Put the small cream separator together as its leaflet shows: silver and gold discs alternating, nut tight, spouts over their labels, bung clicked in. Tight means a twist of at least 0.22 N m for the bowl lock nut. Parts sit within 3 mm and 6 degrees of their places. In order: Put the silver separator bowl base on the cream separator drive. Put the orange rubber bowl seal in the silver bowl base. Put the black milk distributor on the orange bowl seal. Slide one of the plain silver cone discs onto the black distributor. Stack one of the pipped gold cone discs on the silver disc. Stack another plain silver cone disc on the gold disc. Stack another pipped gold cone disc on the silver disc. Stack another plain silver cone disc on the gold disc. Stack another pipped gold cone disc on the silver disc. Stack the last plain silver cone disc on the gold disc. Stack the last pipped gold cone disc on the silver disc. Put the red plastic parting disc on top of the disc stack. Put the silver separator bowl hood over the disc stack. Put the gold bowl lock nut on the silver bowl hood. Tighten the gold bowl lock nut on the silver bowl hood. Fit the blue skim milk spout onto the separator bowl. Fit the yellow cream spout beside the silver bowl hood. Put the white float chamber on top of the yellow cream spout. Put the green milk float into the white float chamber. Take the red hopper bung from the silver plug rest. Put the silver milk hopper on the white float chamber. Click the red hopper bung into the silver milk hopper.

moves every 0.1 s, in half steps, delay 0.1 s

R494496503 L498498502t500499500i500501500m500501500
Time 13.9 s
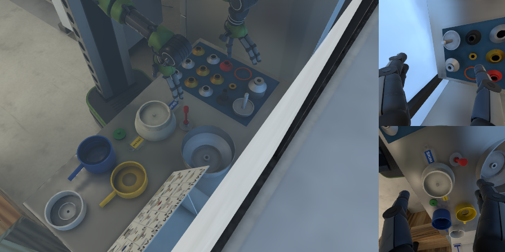C558 R480706422500600500565500424126t500425646i512574647m488574647e426621458 L553699452531588464443548567126t500575645i512426647m488426647e490636527

R497500492495498493500 L497496496498506498500t500491500i500509500m500509500
R499504472487494482500 L498494486495518497500t500488500i500512500m500512500
R491506447475488472500 L495488470494536491500t500489500i500511500m500511500
R479502424465482463500 L490484455492556487500t500489500i500511500m500511500
R454494408459478462500 L487480445491574483500t500489500i500511500m500511500
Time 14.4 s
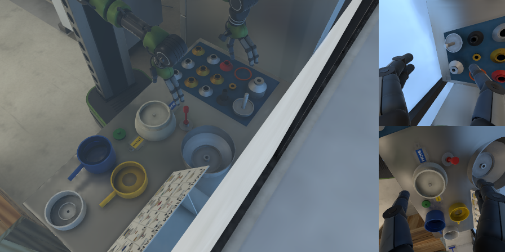C558 R480707414514598489568482429126t500425646i512574647m488574647e418631461 L553697448527585456458552574105t500562646i512440647m488440647e489635526

R432482398454474465500 L482478442492586479500t500489500i500511500m500511500
R410472398453472473500 L477478447496594476500t500489500i500511500m500511500
R396466400452472482500 L474480454500598476500t500489500i500511500m500511500
R381464407454472492500 L475484462504600475500t500489500i500511500m500511500
R369462411455474499500 L477486471508600472500t500489500i500511500m500511500
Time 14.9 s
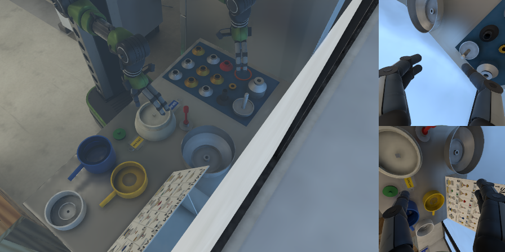C558 R462701391537585464574449455126t500425646i512574647m488574647e396647468 L548693436504582442522555580072t500545646i512456647m488456647e489633522

R356460417459476509500 L481488481511600472500t500489500i500512500m500512500
R345458423460478515500 L482490491517598469500t500488500i500512500m500512500
R334456429463480522500 L489492498523598468500t500488500i500512500m500512500
R324458432468484528500 L497492505527596465500t500487500i500513500m500513500
R322460441473488533500 L506490509531596464500t500494498i500505499m500505499
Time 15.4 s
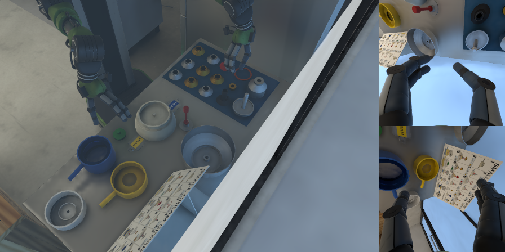C558 R429692374536577447585449484126t500425646i512574647m488574647e381654474 L545692433485590459582535546037t500527646i512473647m488473647e489630519

R327464450477490534500 L513490514534594464500t500482494i500514496m500514496
R352470464483492531500 L521486517536590463500t500495499i500504499m500504499
R384476475488496526500 L527484518537582465500t500487496i500511497m500511497
R427484488493498517500 L527486518532568470500t500504502i500498501m500498501
R463490496 L525486514524550476500t500506503i500497502m500497502
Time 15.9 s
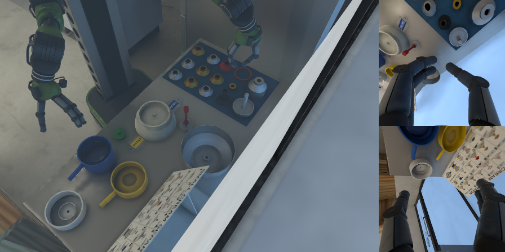C558 R399686365524577440594466494126t500425646i512574647m488574647e374656477 L550690437493599492599506490012t500514642i512484644m488484644e488627515

L518490509515532483500t500508503
L509492507509516490500
L503496504
Lt500501500i500499500m500499500
hold
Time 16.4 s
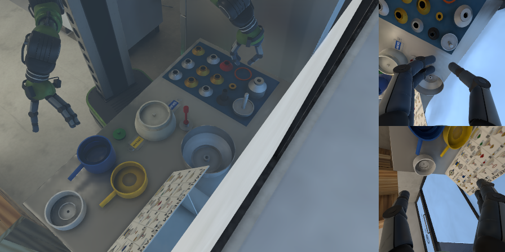C558 R397686365523576440594468495126t500425646i512574647m488574647e373656478 L552688438500600500597500476026t500522645i512479647m488479647e488627515

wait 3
L499498508
R499496504
hold
L499496504
hold
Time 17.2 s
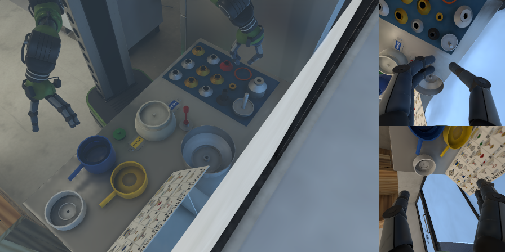C558 R397685365523576440594468495126t500425646i512574647m488574647e373656478 L552688438500600500597500476026t500522645i512479647m488479647e488627515

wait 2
R499498504
R497498507500502500500 B501498501
R495498509 B502497503
R494498511 B502495504
R490500514500502500500 B503495505
R489498518 B504493506
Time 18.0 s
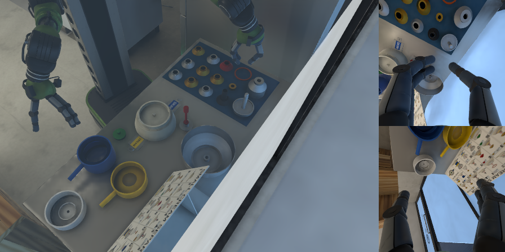C558 R398685365523577440594468494126t500425646i512574647m488574647e373657477 L553688438500600500597500477026t500522645i512479647m488479647e487627514

R485498521500504500500 B504492507
R486498523 B504491507
R482498525500504500500 B505490508
R481498530500504500500 B506489509
R481500530500506500500 B507488511
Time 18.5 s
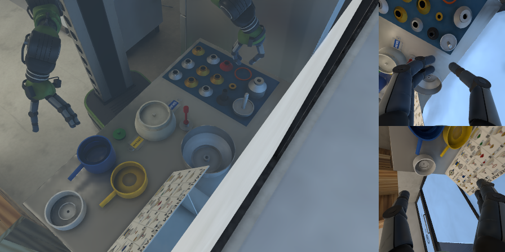C558 R397685365523577440594468495126t500425646i512574647m488574647e371658476 L554688438500600500598500480026t500522645i512479647m488479647e486627512

R481500532500506500500 B507488511
R479500534500506500500 B507487512
R478498536 B507486512
R474498539500506500500 B508485513
R474498539500506500500 L496498503 B508485513
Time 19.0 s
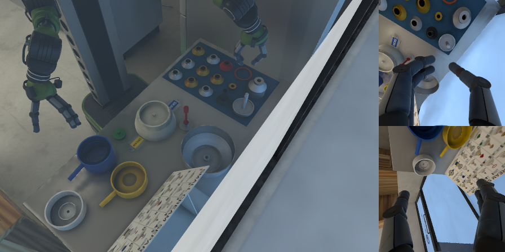C558 R398685364523577440594468495126t500425646i512574647m488574647e369659474 L556688437500600500599500484026t500522645i512479647m488479647e485627509

R474498539500506500500 B508485513
R476498539500506500500 B508485513
R474498541500506500500 B509484514
R474500541500508500500 B509484514
R474500541 B508484513
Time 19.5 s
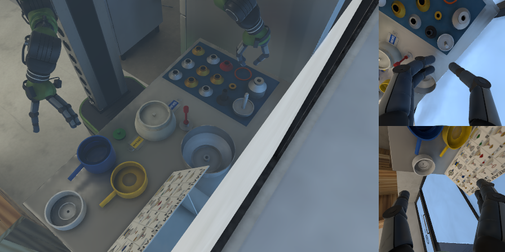C558 R398685364523577440594468495126t500425646i512574647m488574647e366660472 L558688437500600500599500488026t500522645i512479647m488479647e484627504

R474500541500506500500 B508485513
R474498541500506500500 B508485513
R474498539500506500500 B508485513
R476498539500506500500 B508485513
R476498537500506500500 B508486512
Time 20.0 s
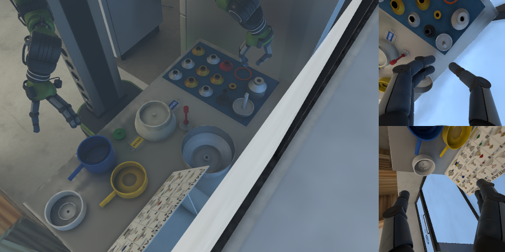C558 R398686364523577440594468495126t500425646i512574647m488574647e363661470 L560688436500600500600500493026t500522645i512479647m488479647e483627501

R477500534500506500500 B507487511
R479498532500506500500 B506488511
R479498532 B506488511
R481498530500504500500 B506489509
R482500527500504500500 B505490508
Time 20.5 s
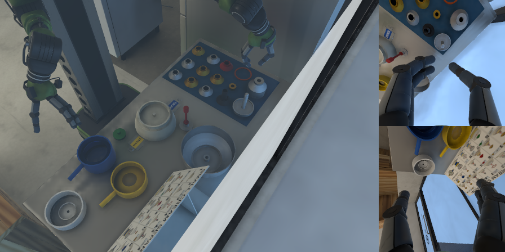C558 R398685364523577440594468495126t500425646i512574647m488574647e359660469 L562688436500600500600500497026t500522645i512479647m488479647e483627497

R486500523 B505492507
R487498520498504500500 B504493507
R489498518 B503494506
R490498516 B502494505
R490498516500502500500 B502495503
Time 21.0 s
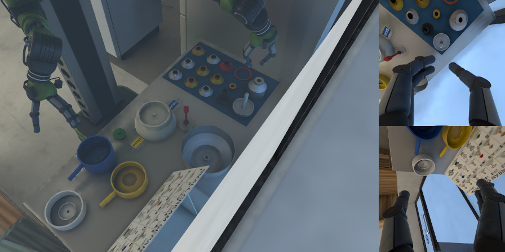C558 R399686364523576440595468495126t500425646i512574647m488574647e357659468 L563688436500600500600500500026t500522645i512479647m488479647e482627496

B502497502
hold
R499498504
hold
hold
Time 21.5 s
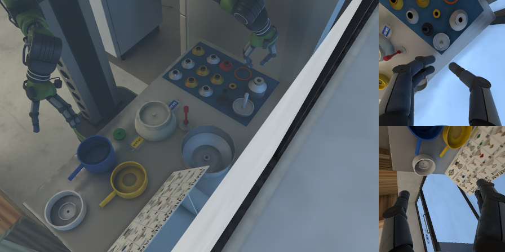C558 R398686365523576440594468495126t500425646i512574647m488574647e357659468 L564688436500600500600500500026t500522645i512479647m488479647e482627495

hold
hold
R498500500
hold
hold
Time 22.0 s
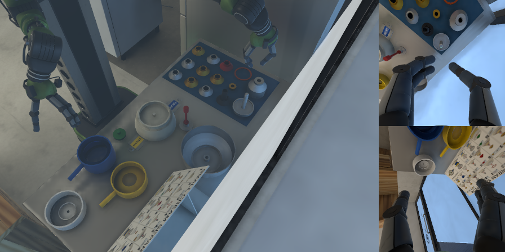C558 R398686365523576440594468495126t500425646i512574647m488574647e357659468 L563688436500600500600500500026t500522645i512479647m488479647e483627495

hold
hold
R498506502e502508498 L498504502e502502498
R498518502e502520498 L498516502e502514498
R498534502e502536498 L498532502e502530498
R498546502e502546498 L498548502e502542498
